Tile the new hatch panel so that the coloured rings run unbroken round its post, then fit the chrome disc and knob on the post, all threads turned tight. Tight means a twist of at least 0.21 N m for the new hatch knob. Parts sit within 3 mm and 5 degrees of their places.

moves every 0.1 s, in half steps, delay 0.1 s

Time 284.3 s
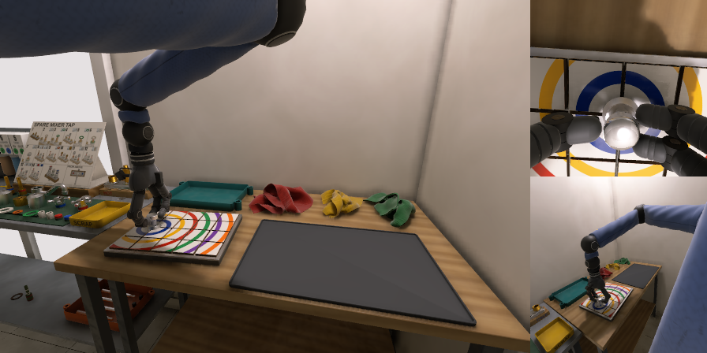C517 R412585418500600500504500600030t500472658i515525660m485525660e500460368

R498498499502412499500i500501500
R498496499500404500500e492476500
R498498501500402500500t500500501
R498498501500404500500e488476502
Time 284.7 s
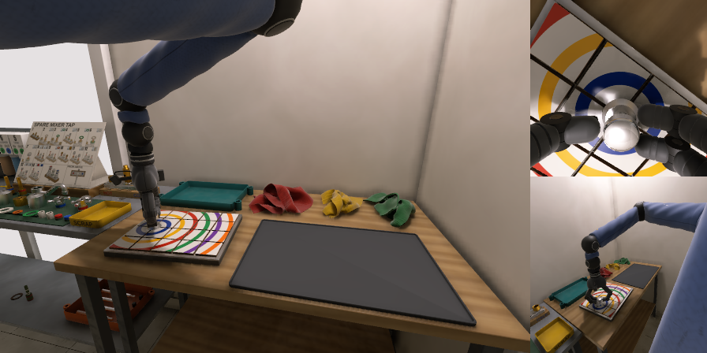C517 R413585418500600500442500581032t500472658i515526660m485526660e498454368

R498498499500404500500
R498496501500404500500e489472499
R498498501500402500500
R500498500499402498500
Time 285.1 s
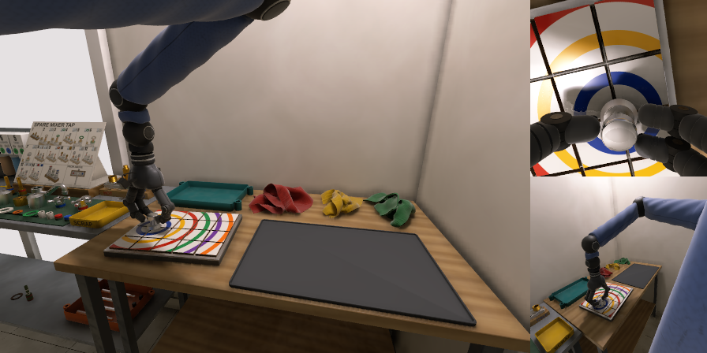C517 R413585418499600500402499522032t500472659i515526660m485526660e495448369

R498498501500404500500e486476502
R498498501500404500500
R496496501500402500500
R496498499500402500500e482472501
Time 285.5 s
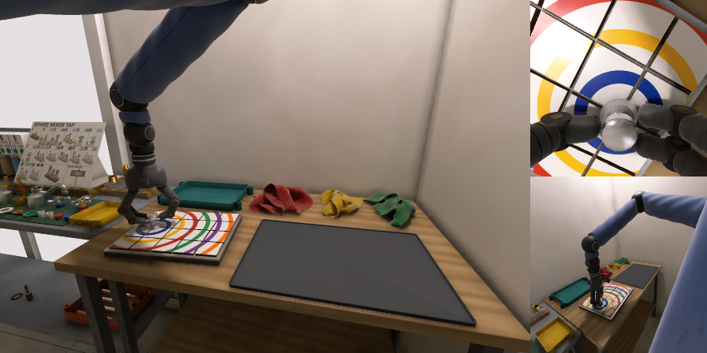C517 R413585418500600500412500452032t500472659i515526660m485526660e492443369

R496498501502402499500
R498496501502404499500
R498496499500402500500e482474501
R498498499500402500500
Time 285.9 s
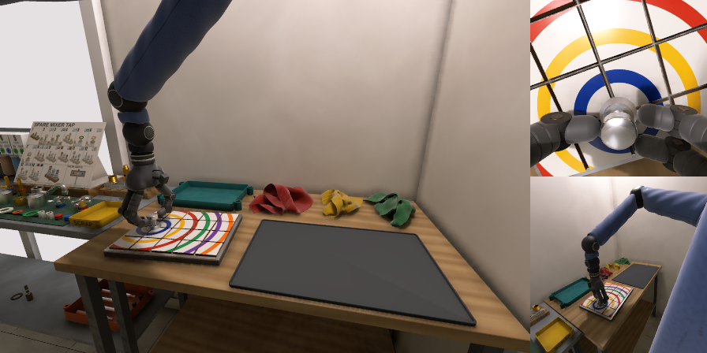C517 R413585419500600500466500406032t500472659i515526660m485526660e487436370

R496498499500404500500e476472503
R496498501500404500500
R496496501500402500500
R498498499500402500500e475472501
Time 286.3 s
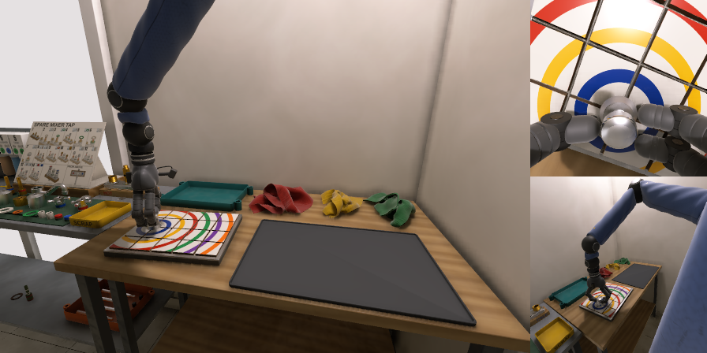C517 R412585419500600500538500407032t500472659i515526660m485526660e482430370

R498498499500402500500
R498498499500398500500
R498496499502396499500e471472502
R498498499502398499500
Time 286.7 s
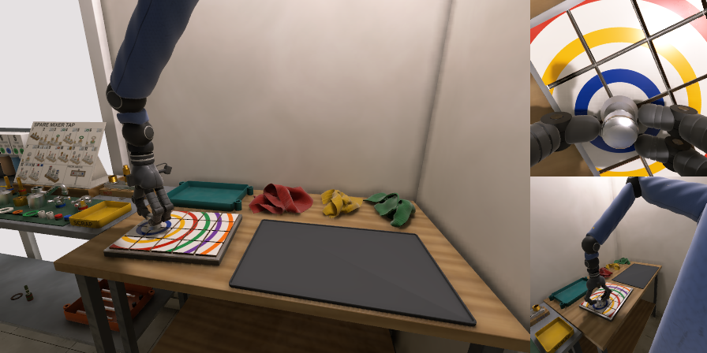C517 R412585419500600500591500458032t500472659i515526660m485526660e475423371

R496498499500398500500e470474503
R498498499500400500500
R498496499500414500500e494494500
R499498496500432500500e525522499
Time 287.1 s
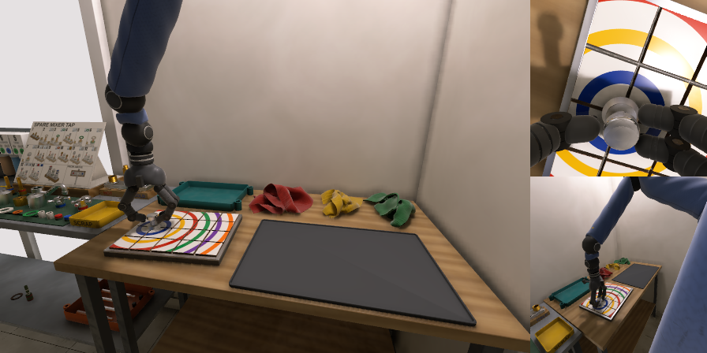C517 R412585419500600500595500530032t500472659i515526660m485526660e470418371

R499500498500458500500e534532500
R500498500500482500500
hold
hold
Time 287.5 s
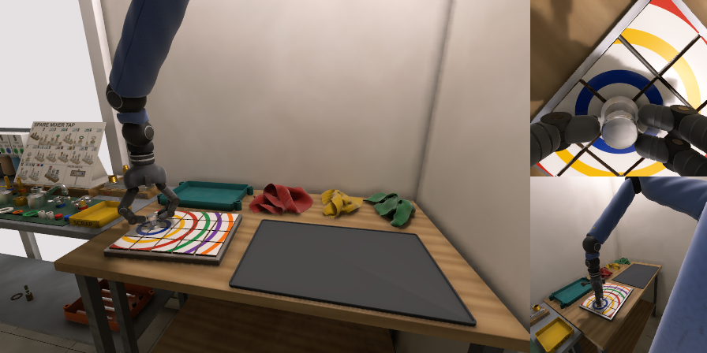C517 R413585418500600500584500554032t500472659i515526660m485526660e474421370

hold
hold
R499500498500504500500t500505500i500495500m500495500
R498498499500506500500
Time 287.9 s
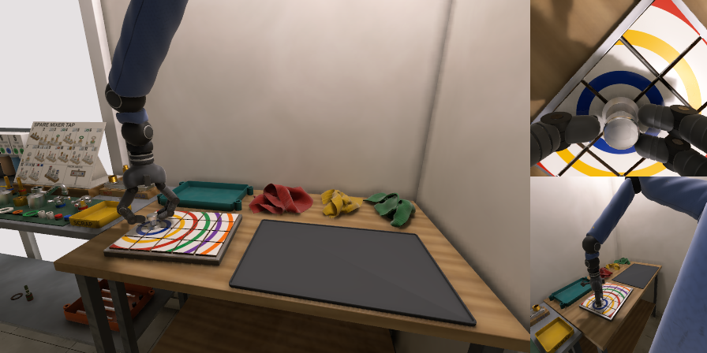C517 R412585418500600500584500554032t500472659i515526660m485526660e474421370

R498498499500506500500t500505500i500495500
R498498501500508500500t500498500i500498500m500495500
R498498501500508500500t500500499i500498499m500499500
R498498499499510498500t500506496i500494497m500495498
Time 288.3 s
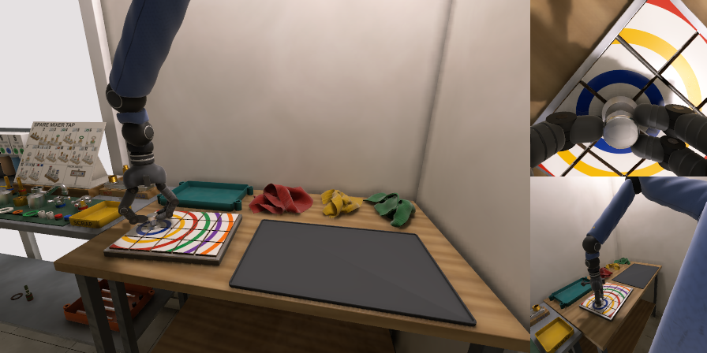C517 R412585418500600500587500549024t500475659i515522660m485521660e475422370

R496498499499528498500t500511494i500491496m500493496
R496498499500548500500t500508496i500494497m500494497
R498498501500570500500t500508497i500492497m500493497
R498498501500588500500t500509497i500491497m500492497e527528498
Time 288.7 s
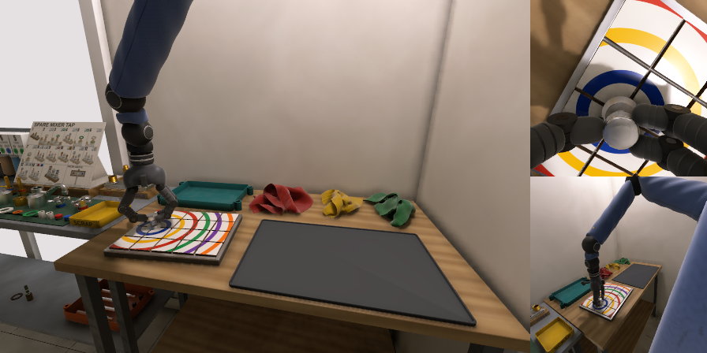C517 R412585418500600500597500525021t500477657i515521660m485520659e478425370

R498498501500598500500t500510496i500490496m500491497
R498498501500600500500t500512495i500490496m500491496
R498498499500598500500e527532500
R499498498500598500500t500513494i500489495m500490496
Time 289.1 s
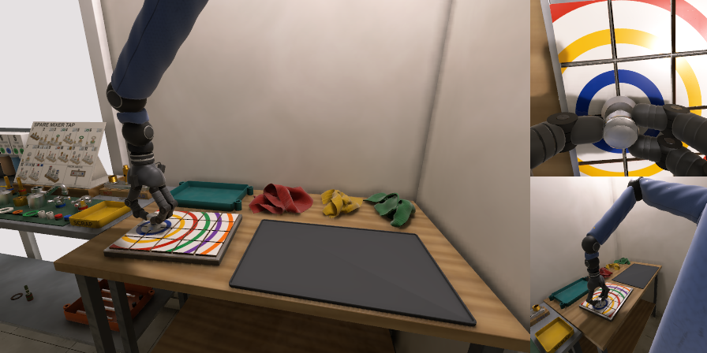C517 R412585419500600500589500455020t500477658i515520660m485519659e484431370

R499498498499596498500
R499498498499596498500e523532499
R499500498500596500500
R499500498500598500500e522532497
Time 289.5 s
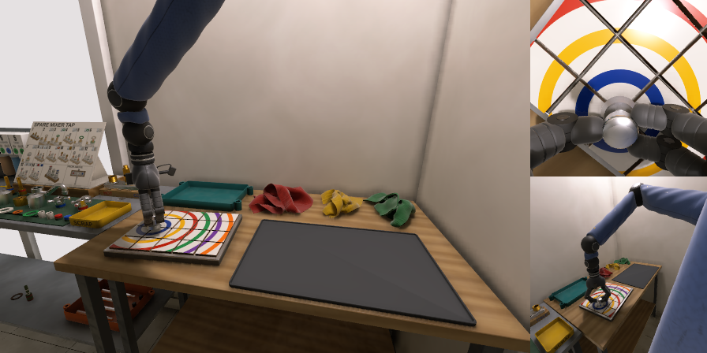C517 R412585419500600500537500407020t500477658i515520660m485519659e489438370

R499498498500598500500
R499500496500598500500
R499500496500598500500e520532498
R499500496499598498500
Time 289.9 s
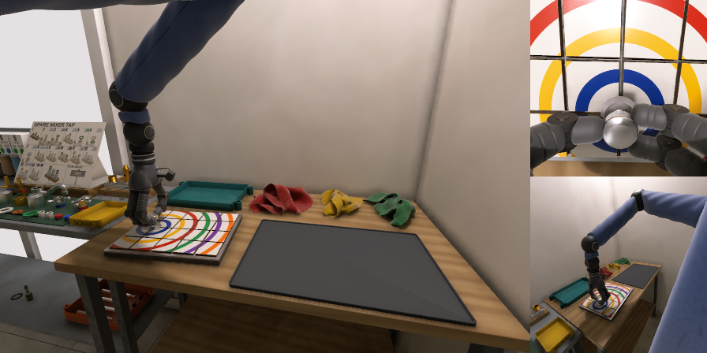C517 R413585419499600500466500406019t500477658i515520660m485519660e493444369

R499500496499596498500
R499498496500596500500e518532497
R498500494500598500500
R498500494500598500500e516530497
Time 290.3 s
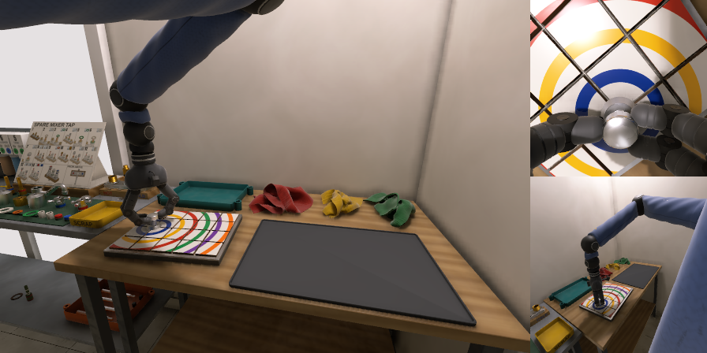C517 R413585419500600500412500452019t500477658i515520660m485519660e496451369

R496500495500598500500
R496500495500596500500
R496500495500596500500e512528498
R496500495500596500500
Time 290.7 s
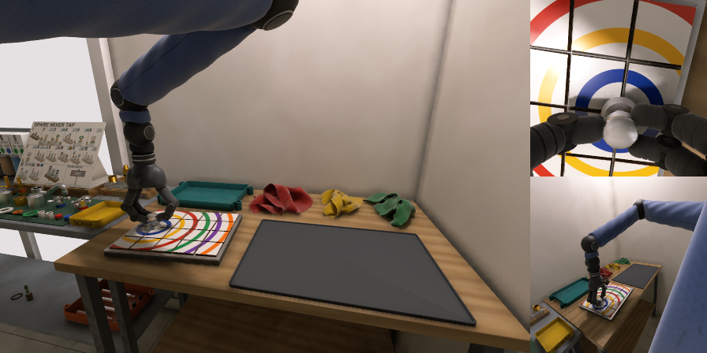C517 R413585419500600500403500523019t500477658i515520660m485519660e499456368

R494500495500598500500
R494500495500598500500e508528500
R495500497500596500500
R495500497500596500500
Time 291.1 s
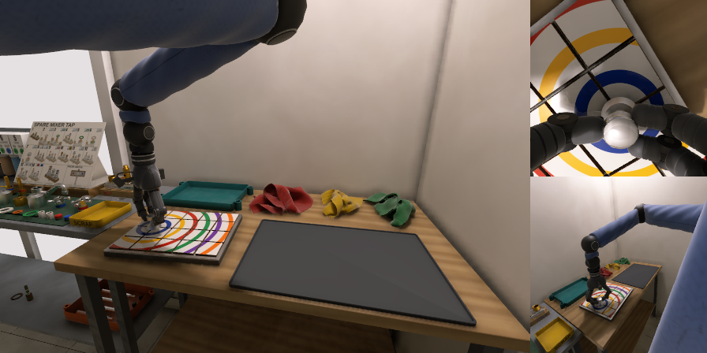C517 R413585418500600500443500582019t500477658i515520660m485519660e501462368

R495500497500598500500e506530500
R495500497500590500500e502504499
R495500497500574500500e490478503
R495500497500550500500
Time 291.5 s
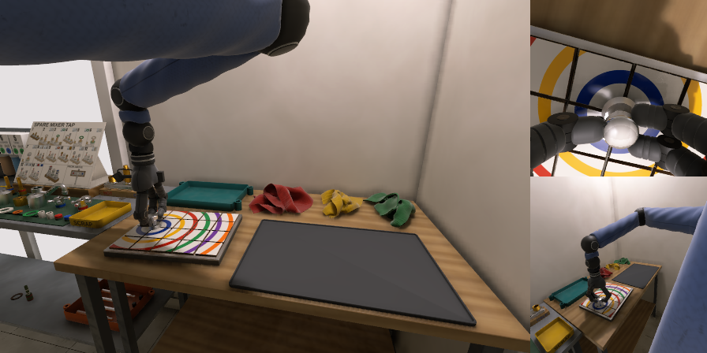C517 R413585418500600500507500600019t500478658i515520660m485519660e501462368

R496500499500524500500e498496501
hold
hold
R498500499500496500500t500510496i500491496m500492496
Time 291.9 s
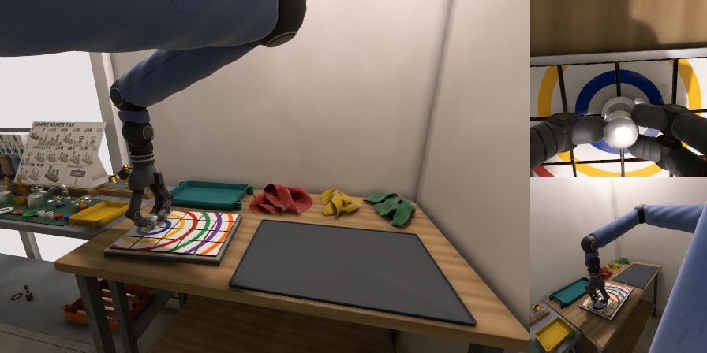C517 R413585418500600500524500597019t500478658i515520660m485519660e500461368

R498500499500492500500t500504499i500496499m500497499
R498500499500492500500t500499500i500501500m500501500
R498500499500492500500t500498500i500502500m500502500
R498500499500490500500t500497500i500503500m500503500
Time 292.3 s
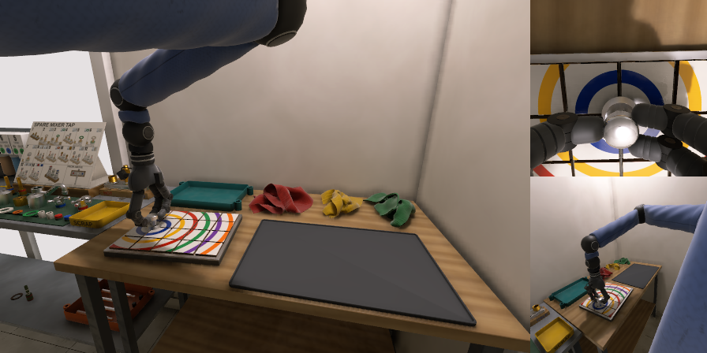C517 R413585418500600500520500598022t500476658i515522660m485520660e501461368

R498500499500488500500t500496500i500504500m500504500
R498498499499472498500t500495501i500504500m500506500
R498498499499452498500t500498500m500506500
R496498501500428500500m500503500e494480500
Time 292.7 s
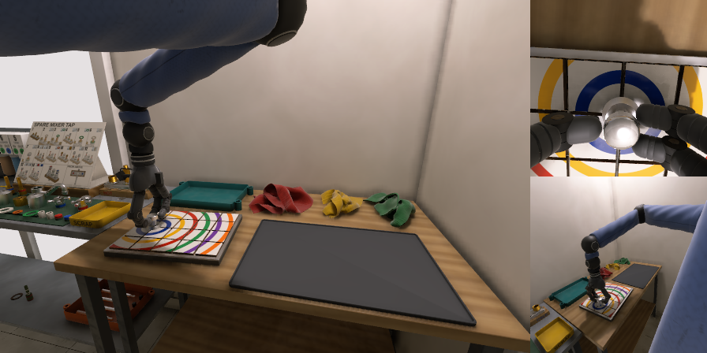C517 R413585418500600500504500600031t500472659i515526660m485525660e500460369

R498498501500410500500
R498496499500402500500m500499500
R498498499500400500500e495474497
R498498501500402500500
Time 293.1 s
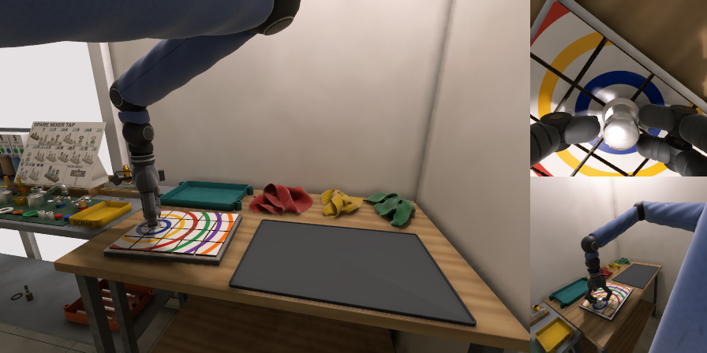C517 R413585418500600500442500581032t500472658i515527660m485527660e498454369

R498496501500400500500e488476502
R498496501500400500500
R498498501500400500500e488476502
R498500501500400500500
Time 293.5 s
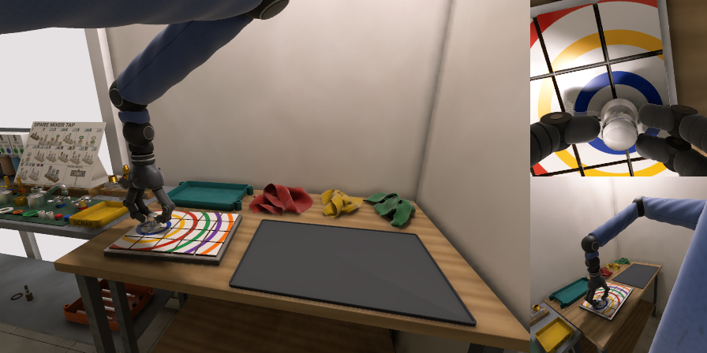C517 R413585418500600500402500520032t500472658i515527660m485527660e495448369

R496496501500402500500e484470501
R498498499500400500500
R496496501502400499500e484472501
R498498501500402500500
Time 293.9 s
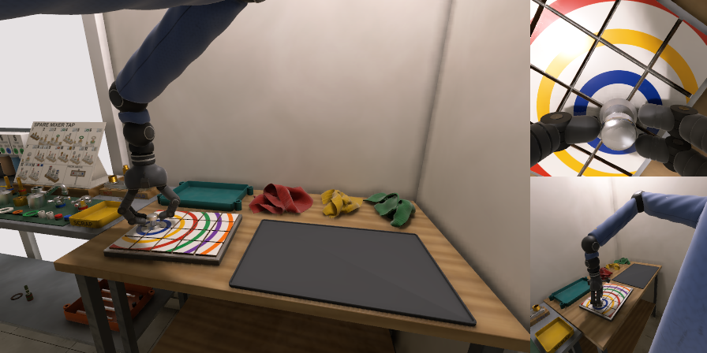C517 R413585418500600500414500448032t500472658i515527660m485527660e491442369

R498498501500402500500e482472501
R498498499500400500500
R496496499500400500500e478470503
R496498501500400500500
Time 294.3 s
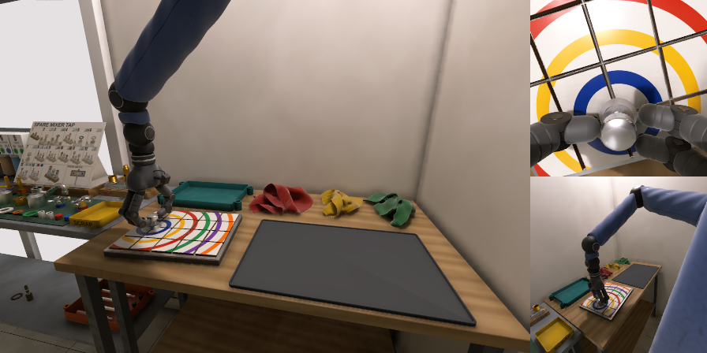C517 R413585418500600500472500404032t500472658i515527660m485527660e486435370

R496498501500400500500e478474503
R498498499502400499500
R498496499502400499500e475470501
R498498499500400500500
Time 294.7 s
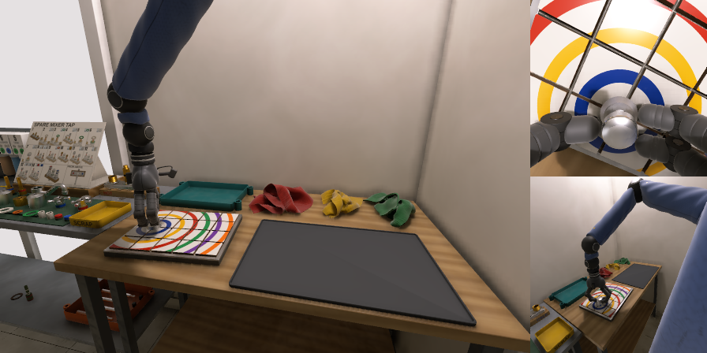C517 R412586418500600500544500410032t500472658i515527660m485527660e481428370

R496498499500400500500e473472502
R498498499500402500500
R498496499500402500500
R498498499500416500500e498498501
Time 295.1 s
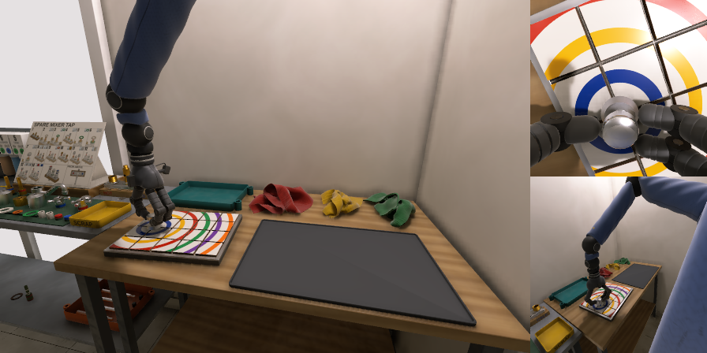C517 R412585418500600500593500464032t500472658i515527660m485527660e475422371

R498498499500436500500e515514500
R498498499500462500500
hold
R496498499500498500500
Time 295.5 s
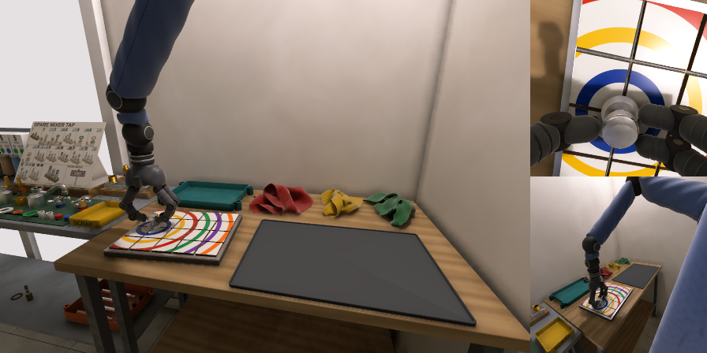C517 R412585418500600500600500503032t500472658i515527660m485527660e476423370

hold
R498498501t500502500i500497499m500498500
R498498501500502500500t500505500i500494499m500495500
R498498501500506500500i500495500
